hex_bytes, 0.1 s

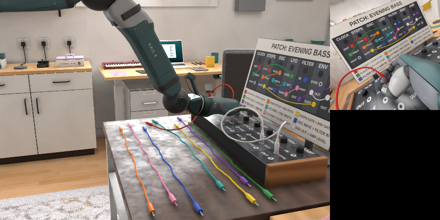R 219 296 1028, 42 37 83, 89 0 -45, 0, tips 18 37 106, 19 55 109, 7 45 62. Camera 1188, 0 28 96, 100 1 0

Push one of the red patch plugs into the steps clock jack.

8178057FC800800800FEE800800800800800800800800800
